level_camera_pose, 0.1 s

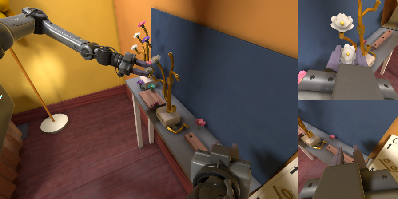R 172 336 215, 50 41 76, 86 -23 -45, 27. L -17 364 655, 94 25 -22, -31 39 -87, 37. Base. Camera 616, -2 64 77, 100 3 0
R543584304550541576586477455027 L496591414594525478469539413037 B500500500

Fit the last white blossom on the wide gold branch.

L496591414594525478469539413034
